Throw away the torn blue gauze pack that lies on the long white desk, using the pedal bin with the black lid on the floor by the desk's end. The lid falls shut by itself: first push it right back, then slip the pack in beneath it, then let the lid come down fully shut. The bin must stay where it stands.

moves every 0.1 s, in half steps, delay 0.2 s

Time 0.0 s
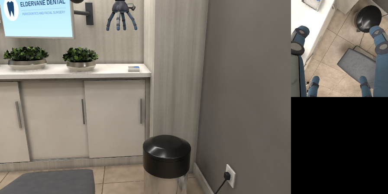C516 R463489592503600502488503401150t500414647i586500647m500586647r414500647e409448554

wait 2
R502502500500494498500
R506504499501486496500
R511506498501478492500
R513506498502468488500
R514508498500458486500
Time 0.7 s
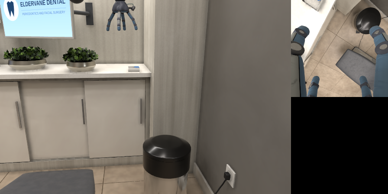C516 R463489592504600503493503400150t500414647i586500647m500586647r414500647e409448554

R521508497501450484500
R523508498499444480500
R520508499498438475500
R520506501496430473500
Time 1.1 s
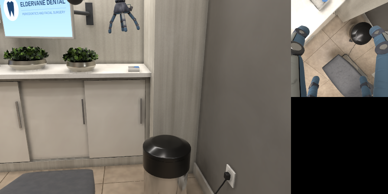C516 R468491592515599507529502404150t500414647i586500647m500586647r414500647e406451551

R522504502493426470500
R520502503489422468500
R517500507488418465500
R513498508486416463500
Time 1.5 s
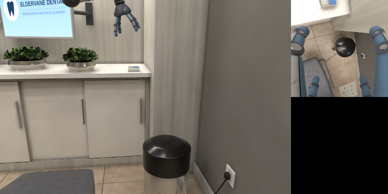C516 R472492592528595514568491428150t500414647i586500647m500586647r414500647e404454547

R510496510482416460500
R505492509481416456500
R500490512479418454500
R496490513477422456500
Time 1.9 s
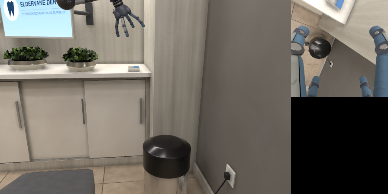C516 R476491595543586527590458491150t500414647i586500647m500586647r414500647e398459541

R493486517476426453500
R489484514478430454500
R484486513477436456500
R484484513479442456500
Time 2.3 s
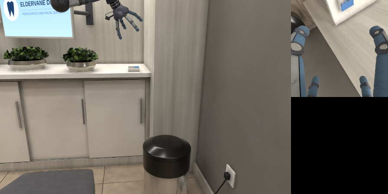C516 R475488598551576541559435547150t500414647i586500647m500586647r414500647e392462537

R481486515481446458500
R484486511482454462500
R482488509485460467500
R483488507487468471500
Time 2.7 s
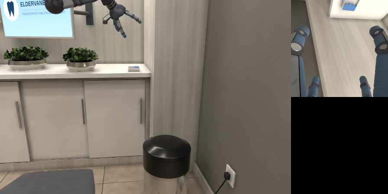C516 R471484602554566552511433573150t500414647i586500647m500586647r414500647e387464533

R487492506490476476500
R491494507493482483500
R495496503496488489500
R498498502
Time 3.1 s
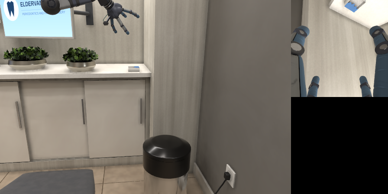C516 R468482603555560559481441578150t500414647i586500647m500586647r414500647e384465532

hold
R500500500500500500500
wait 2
B500505500
B499518500
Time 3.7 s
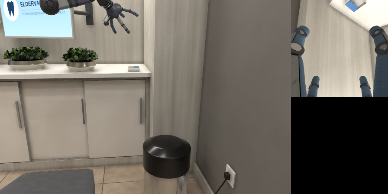C516 R467481604554559560475443578150t500414647i586500647m500586647r414500647e384465531

B499534500
B498546500
B498549501
B498544501
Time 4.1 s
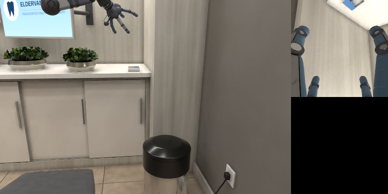C516 R466481614554559560475443578150t500414647i586500647m500586647r414500647e382465544

B499533500
B500516500
hold
hold
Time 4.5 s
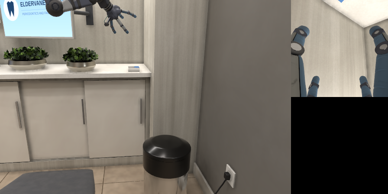C516 R463481631554559560475443578150t500414647i586500647m500586647r414500647e379465559

hold
hold
hold
hold
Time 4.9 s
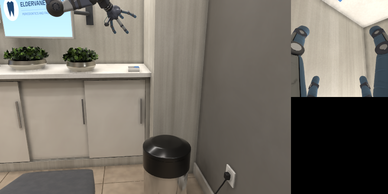C516 R463481631554559560475443578150t500414647i586500647m500586647r414500647e380465558

R500502500
R500508500e500508500
R500518500e500518500
R500528500e500530500
R500536500e500538500
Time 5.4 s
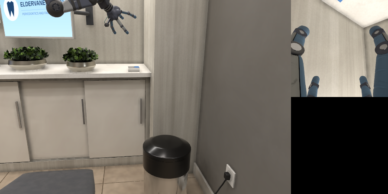C516 R463483631554559560475443578150t500414647i586500647m500586647r414500647e379466558

R500546500e498542500
R500552500e494542499
R498548500e494542499
R500542500e498542500
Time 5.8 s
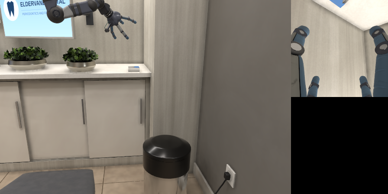C516 R463493631554559560475443578150t500414647i586500647m500586647r414500647e379475558

R500540500e500542500
R500540502e500542500
R500542500e500542500
R500540500e502542500
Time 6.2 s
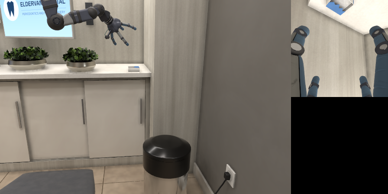C516 R463502631554559560475443578150t500414647i586500647m500586647r414500647e379482558

R500540500e502542500
R500542500e500542500
R500542500e500542500
R500542500e500542500
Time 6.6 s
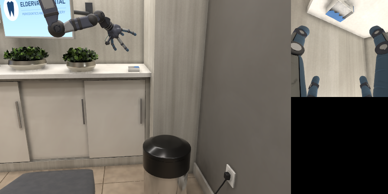C516 R463512631554559560475443578150t500414647i586500647m500586647r414500647e379494558

R500540500e500542500
R500540500e500542500
R500540500e500542500
R500540500e500542500
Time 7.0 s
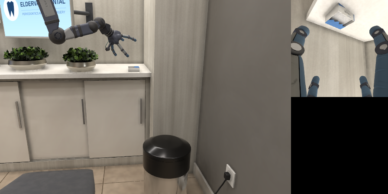C516 R463520631554559560475443578150t500414647i586500647m500586647r414500647e379501558

R500540500e500542500
R500542500e500542500
R500540500e502542500
R500532500e506540501
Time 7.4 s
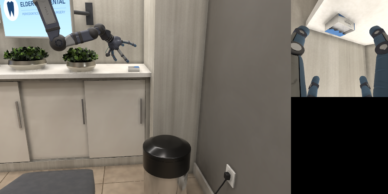C516 R463530631554559560475443578150t500414647i586500647m500586647r414500647e379512558

R502520500e506530501
R500510500e504514501
R500504500
hold
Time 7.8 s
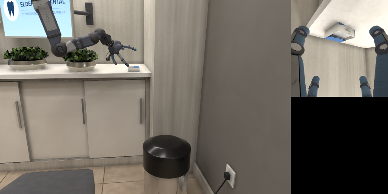C516 R463535631554559560475443578150t500414647i586500647m500586647r414500647e380518558

hold
R510504510500494500500t500501500
R523508522498486502500t500504500i496500500m500496500r504500500
R537508535498478502500t500505500i495500500m500495500r505500500
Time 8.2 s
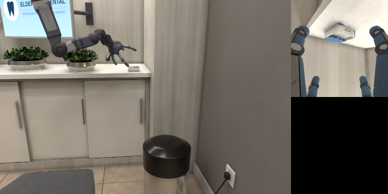C516 R464535631553559561474443578150t500414647i586500647m500586647r414500647e381518558

R540510539498470502500t500504500
R537510535496466501500t500502501i496500501m500496501r504500501
R532506528496464501500t500512503i481500504m500482504r518500504
R527506523495464503500t500501500i499500500m500499500r501500500
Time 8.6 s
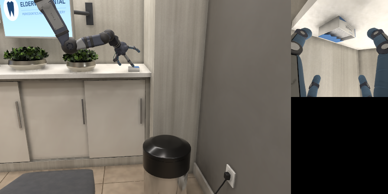C516 R471537639539561569459444572145t500420647i580500647m500580647r420500647e397512563

R525506520495466503500t500504500i493500501m500493501r507500501
R521504520496468501500t500511501i482500501m500482501r518500501
R517504517498470502500t500497499i506500498m500506498r494500498
R514504513498478502500
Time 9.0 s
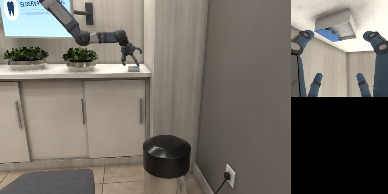C516 R476539645520563575442446561123t500428649i567500650m500567650r433500650e415500566

R511504508498486502500
hold
hold
hold
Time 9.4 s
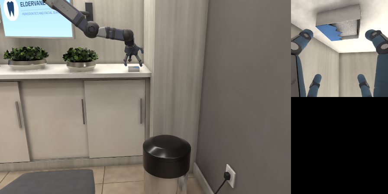C516 R479539647510564576436446554141t500421647i578500647m500578647r422500647e423491567

hold
R500510514500498500500
R497520528
R496526538
